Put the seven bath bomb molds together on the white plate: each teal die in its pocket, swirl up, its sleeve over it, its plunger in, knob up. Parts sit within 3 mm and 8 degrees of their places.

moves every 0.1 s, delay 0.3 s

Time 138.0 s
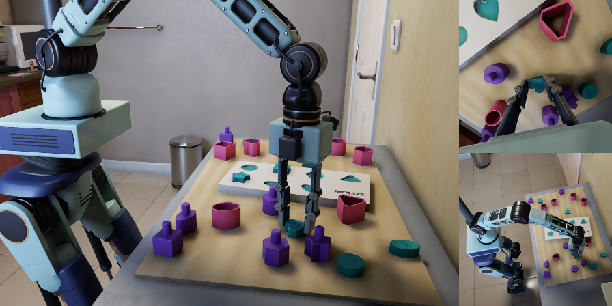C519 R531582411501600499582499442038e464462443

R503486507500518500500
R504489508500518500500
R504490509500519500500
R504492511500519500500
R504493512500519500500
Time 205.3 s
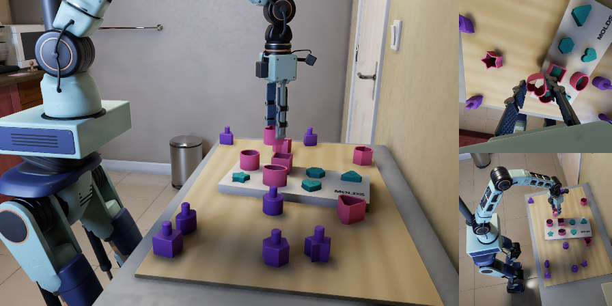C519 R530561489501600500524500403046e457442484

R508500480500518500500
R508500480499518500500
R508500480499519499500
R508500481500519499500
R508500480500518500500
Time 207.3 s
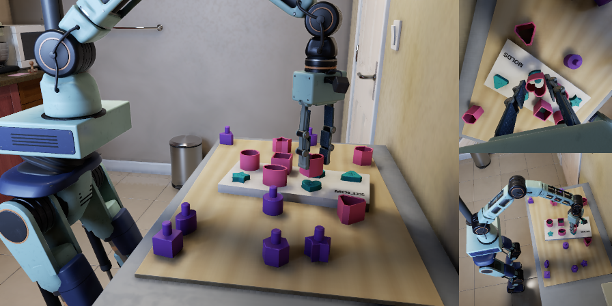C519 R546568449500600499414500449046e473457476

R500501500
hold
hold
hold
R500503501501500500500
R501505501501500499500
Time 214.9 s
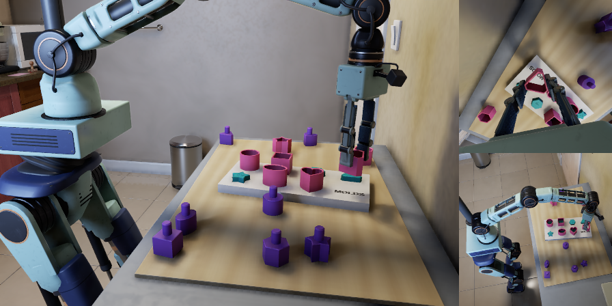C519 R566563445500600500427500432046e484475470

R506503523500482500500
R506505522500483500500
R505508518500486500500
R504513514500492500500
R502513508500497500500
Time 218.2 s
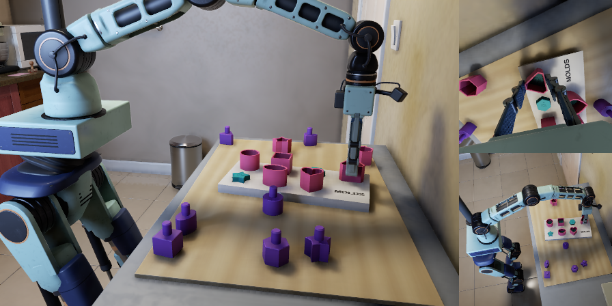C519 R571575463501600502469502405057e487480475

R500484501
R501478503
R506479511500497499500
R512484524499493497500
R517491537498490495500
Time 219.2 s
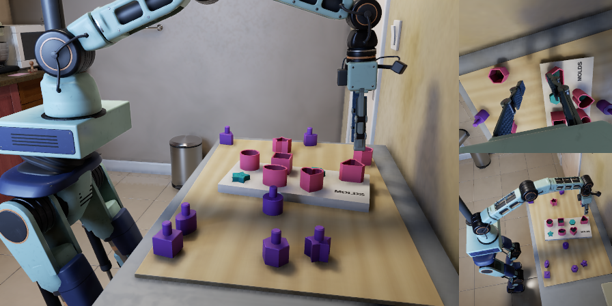C519 R579564481509600500486502401057e487478485

R515512531501491494500
R509515518501495497500
R504512507
R501508501
R500504500500500499500
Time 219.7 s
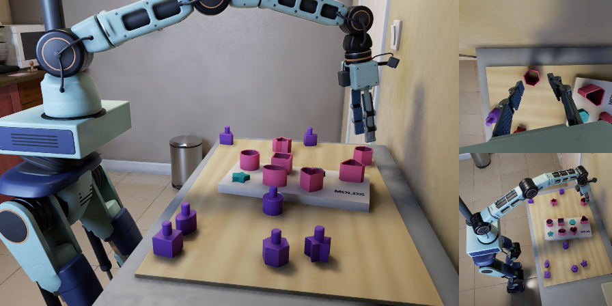C519 R589568501520598503508501400062e489486493

R500502500
R500501500
hold
hold
hold
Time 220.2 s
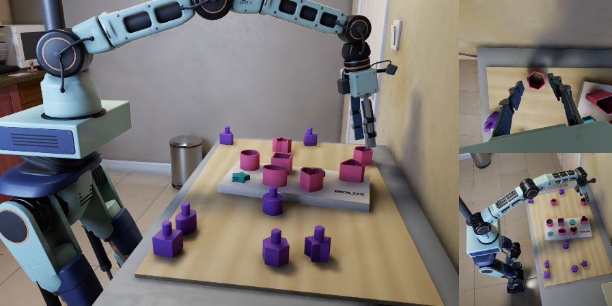C519 R590571502521598503509501400062e490486493

R500506499
R500512499500501500500
R500517500
R500517500
R500514500
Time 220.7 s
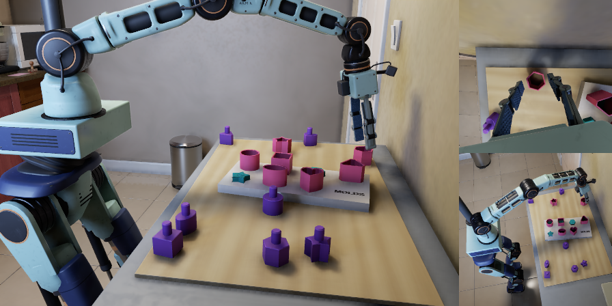C519 R590573502521598503509501400062e490486493

R500508500
hold
hold
R500500500
hold
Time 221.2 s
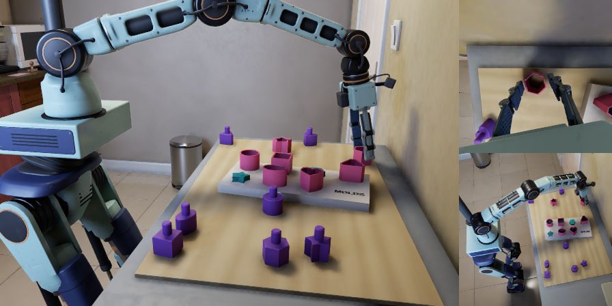C519 R590579502521598503508501400062e491490493

R500500500500500500460
R500500500500500500460
R500500500500500500460
R500500500500500500460
R500500500500500500490
R500500500500500500490
R500499500500500500490
R499493500
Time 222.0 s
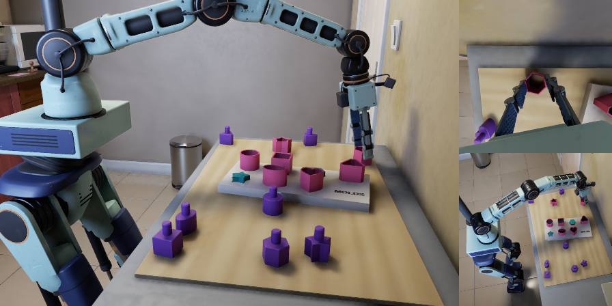C519 R590579502521598503508501400045e491490493

R498485499500501500500
R494474494500504500500
R487467488500507500500
R475468478500509500500
R466476471500511500500e474449496
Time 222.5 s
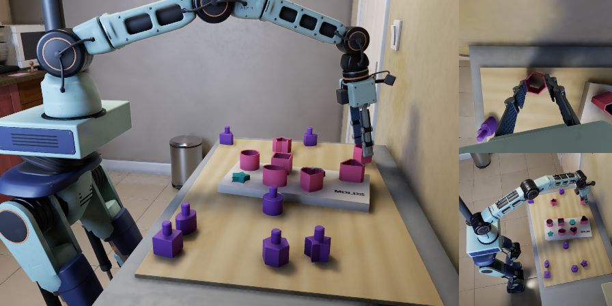C519 R589575502521598502507501400045e489484493

R461485466500512500500
R458493465500512501500
R458499464500512502500
R458501464500512501500
R460504467499510501500
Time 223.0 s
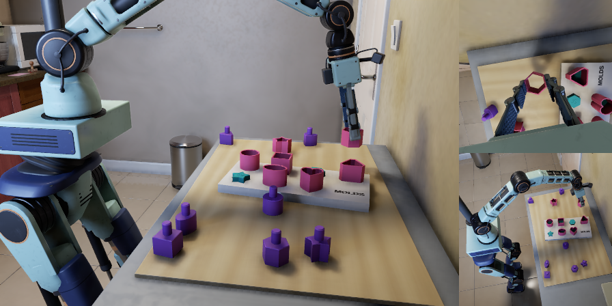C519 R573562488522597499488501401045e475459490

R464508471499509501500
R476513480500506501500
R488514490500503501500
R495512496
R498508499
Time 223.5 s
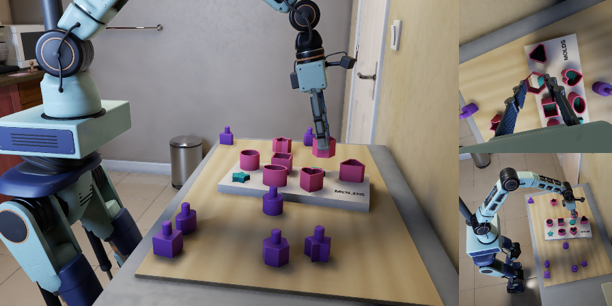C519 R552565471521598494469501405045e465448486

R500503500
hold
hold
R501503500
R501506500
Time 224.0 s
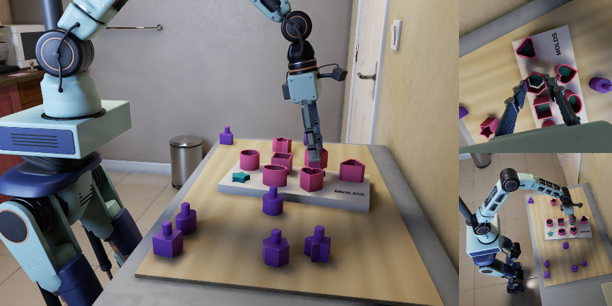C519 R551569469520598494468501405045e466449485

R501507500501500501500
R500506500
R500505500500500500500
R500505501
R500505500
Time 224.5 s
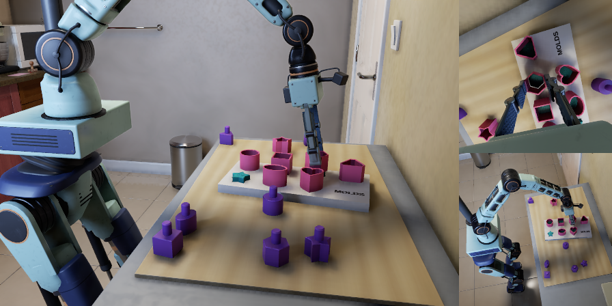C519 R551572469519598495468501405045e468451485

R500506500
R500505500
R500504500
hold
hold
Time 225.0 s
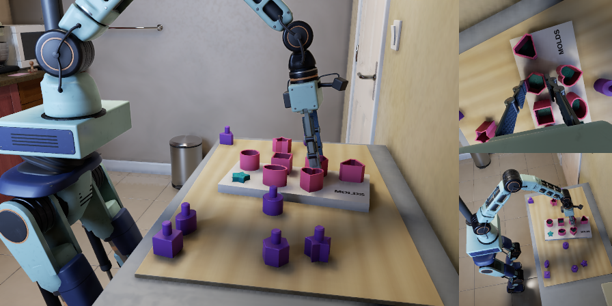C519 R551575469520598494468501405045e469452485

R500502500500500500511
hold
hold
hold
R499496500
R500489500
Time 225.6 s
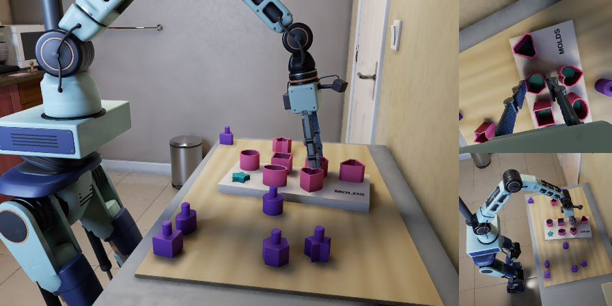C519 R551575469520598494468501405056e470452485

R500482501
R500477503
R497478513501499501500
R494483528501497503500
R491490542501496504500
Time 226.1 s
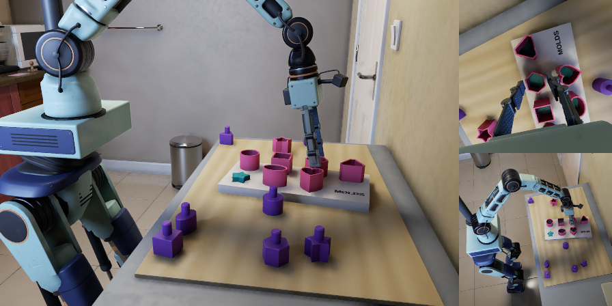C519 R551570470520598494468501405056e466449486

R489496550501495505500
R488499554502495506511
R488500554502495506500
R488501554502495506500
R488501554502494506500
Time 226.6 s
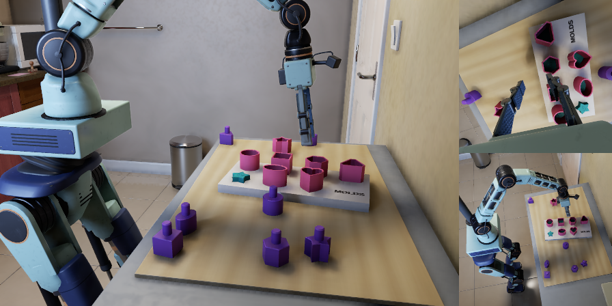C519 R546563489514599497474501403056e463447493

R489505553501495506500
R490511548501495505500
R492516537501496504500
R494518521
R498515509501499501500
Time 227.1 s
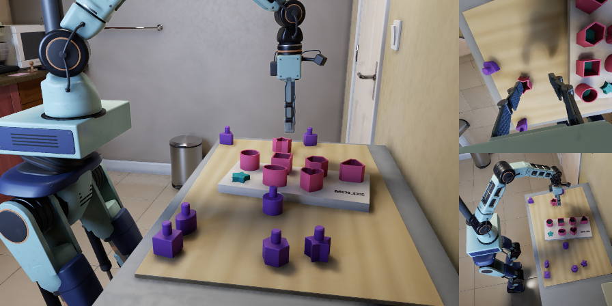C519 R540565518503600500483501401067e465450504

R499510503
R501505500
R500503499
hold
hold
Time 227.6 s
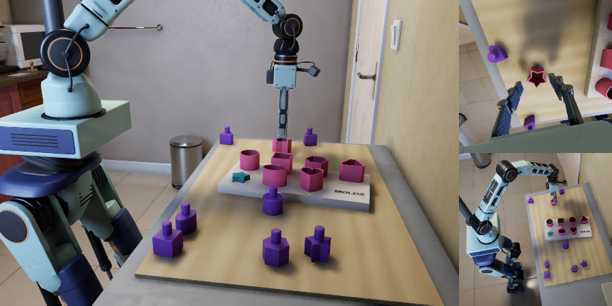C519 R538572527500600502487501401067e468454506

hold
R500506500
R500512500499501499500
R500516500
R500515500
